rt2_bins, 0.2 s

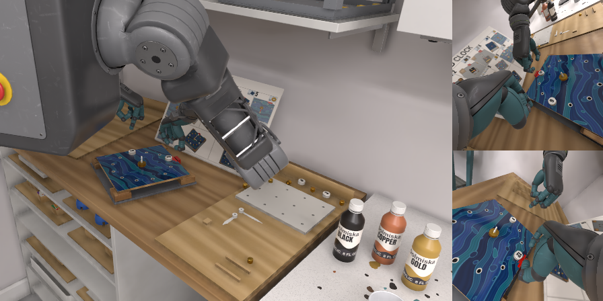R 535 -88 975, 1 -1 -100, 58 81 0, 19, tips 17 23 107, 17 71 108, 7 43 71, -10 40 63. L 581 68 1009, 0 0 -100, -15 99 -1, 0, tips 21 -44 80, 17 -48 125, 7 -44 74, -10 -40 66. Base. Camera -503 -438 1522, 88 15 -45, 20 -98 6

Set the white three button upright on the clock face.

0 127 111 142 127 126 132 204 128 128 128 128 128 128 128 128 128 128 128 128 128 128 128 128 128 128 255 128 128 128 128 128 128 128 128 128 128 128 128 128 128 128
